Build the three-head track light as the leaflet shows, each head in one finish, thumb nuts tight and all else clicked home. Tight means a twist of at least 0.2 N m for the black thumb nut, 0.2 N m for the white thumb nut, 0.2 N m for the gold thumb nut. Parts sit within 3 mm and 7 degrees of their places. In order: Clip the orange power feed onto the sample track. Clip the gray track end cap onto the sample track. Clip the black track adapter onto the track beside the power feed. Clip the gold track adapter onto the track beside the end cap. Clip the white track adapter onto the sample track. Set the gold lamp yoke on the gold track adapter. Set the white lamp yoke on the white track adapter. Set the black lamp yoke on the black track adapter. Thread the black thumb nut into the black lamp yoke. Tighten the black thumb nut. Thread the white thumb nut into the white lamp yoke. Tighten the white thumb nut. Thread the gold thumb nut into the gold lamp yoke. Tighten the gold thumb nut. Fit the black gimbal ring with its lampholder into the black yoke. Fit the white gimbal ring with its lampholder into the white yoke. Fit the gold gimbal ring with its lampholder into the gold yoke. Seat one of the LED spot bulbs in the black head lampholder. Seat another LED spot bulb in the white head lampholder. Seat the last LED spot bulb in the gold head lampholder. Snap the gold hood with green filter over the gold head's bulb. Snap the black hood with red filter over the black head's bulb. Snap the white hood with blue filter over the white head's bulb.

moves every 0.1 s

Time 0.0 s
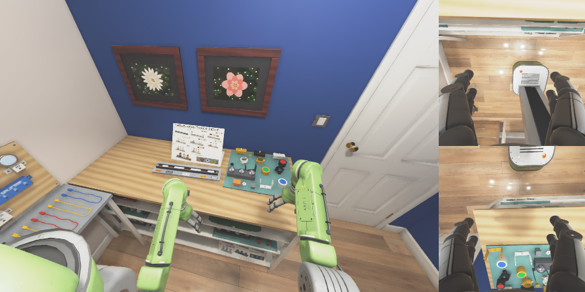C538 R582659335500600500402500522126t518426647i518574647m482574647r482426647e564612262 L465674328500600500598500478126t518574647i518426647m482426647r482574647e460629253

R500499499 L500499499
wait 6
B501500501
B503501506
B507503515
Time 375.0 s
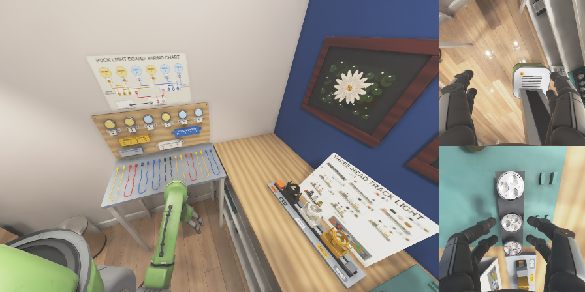C538 R658674247500600500404500471052t518466647i518534646m482534646r482466647e584625234 L466678329500600500597500478126t518574647i518426647m482426647r482574647e460641256

R500505499
R500510499499499500500
R500513499
R499513500
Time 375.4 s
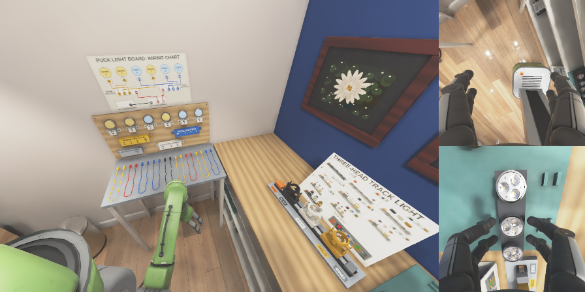C538 R658678247500600499405500470052t518466647i518534646m482534646r482466647e584627234 L465678329500600500597500478126t518574647i518426647m482426647r482574647e460641256

R499510500
R499506499
R499503499
hold
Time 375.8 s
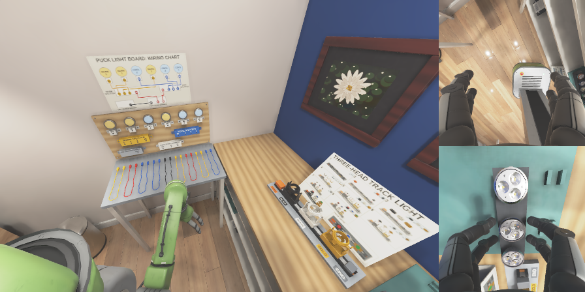C538 R658681247500600499405500470052t518466647i518534646m482534646r482466647e583628234 L465678329500600500597500478126t518574647i518426647m482426647r482574647e460641256

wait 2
Rt500505500i500495500m500495500r500505500
hold
Rt500505500r500505500
Rt500505500i500495500m500495500r500505500
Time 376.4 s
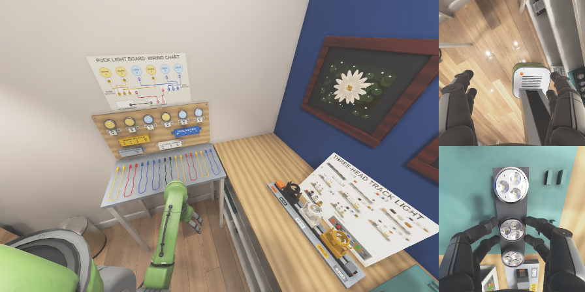C538 R658681247500600499405500470043t518471647i518530646m482530646r482470647e583628234 L465678329500600500597500478126t518574647i518426647m482426647r482574647e460641256

Rt500505500i500495500r500505500
Rt500505500i500495500m500496500r500505500
Rt500505500i500495500m500496500r500505500
Rt500500499i500501500m500499500r500505500
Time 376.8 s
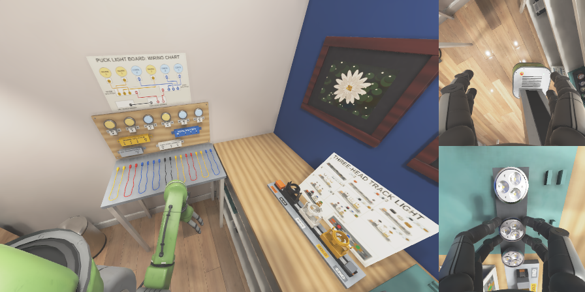C538 R658681247500600499405500470034t518475647i518526647m482526647r482475647e583628234 L465678329500600500597500478126t518574647i518426647m482426647r482574647e460641256

R499499499t500504499i500494499m500495499r500506499
Rt500511496i500485495m500486495r500514495
Rt500513496i500482494m500483494r500516494
Rm500484495r500516494
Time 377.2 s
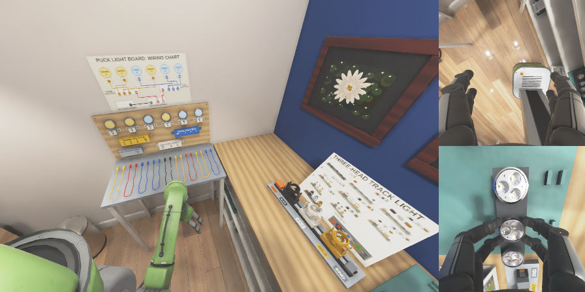C538 R658681247500600499405500470031t519477646i518524646m482524646r482477646e583628234 L465678329500600500597500478126t518574647i518426647m482426647r482574647e460641256

Rt500511497i500484495
Rr500515495
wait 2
R499489499
R499478499
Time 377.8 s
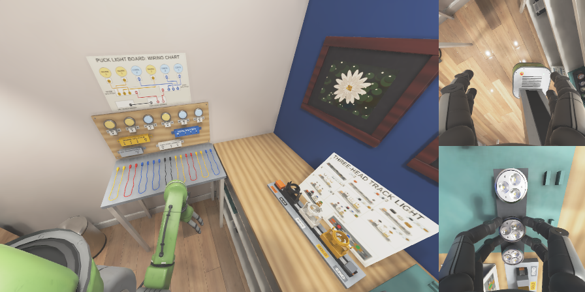C538 R658678247500600499405500470031t519477646i518524646m482524646r482477646e583628234 L465678329500600500597500478126t518574647i518426647m482426647r482574647e460641256

R499466500
R498460503i500483494m500484495r500516494
R497462510t500513495i500480493m500481494r500519493
R495468518t500515495i500478492m500479493r500521492
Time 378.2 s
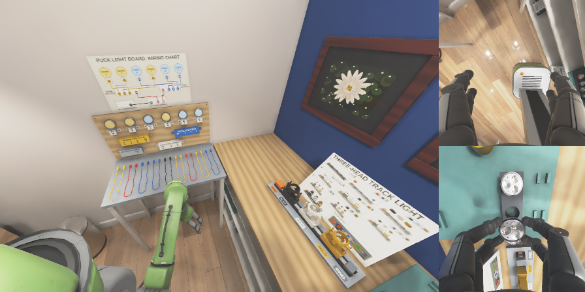C538 R658663250501600499405500470031t519477646i518524646m482524646r482477646e584621235 L466678329500600500597500478126t518574647i518426647m482426647r482574647e460641256

R492474531i500477492m500478493r500522492
R489476543t499510497i500484495m500485496r500515495
R486478549
R484479550
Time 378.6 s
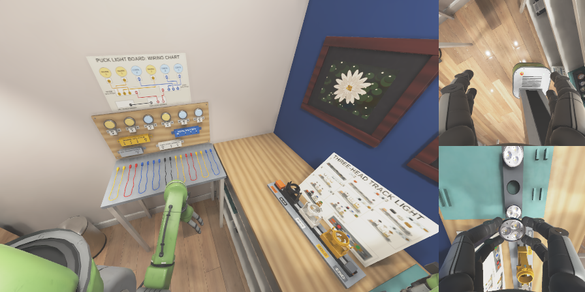C538 R653654268500600499405500470031t518477646i518524646m482524646r482477646e585616240 L465678329500600500597501478126t518574647i518426647m482426647r482574647e460641256

R482479548t500511497i500483495m500484495r500516495
R481479548t500513496i500480494m500481494r500519494
R481481548501499500500t500511497i500483495m500484495r500516495
R480485548r500516494
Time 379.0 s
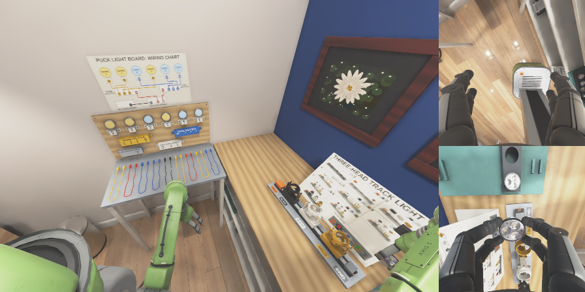C538 R646646289501600499405500469031t519477646i518524646m482524646r482477646e585610248 L466678329500600500597500478126t518574647i518426647m482426647r482574647e460641256

R479490549t499513495i500481493m500482494r500519493
R478495550t499510497i500484495m500485496r500515495
R477498550t500512496i500482494m500483495r500517494
R476499550t500514495i500479493m500480493r500520493
